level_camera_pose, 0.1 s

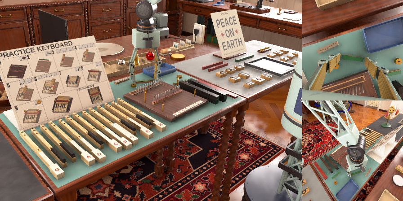R -13 592 1426, 0 100 0, 96 0 28, 106. Base. Camera 624, 2 45 89, 100 -3 0
R497648607500600500596500528106 B500500500

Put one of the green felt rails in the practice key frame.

R497649607500600500596500528106
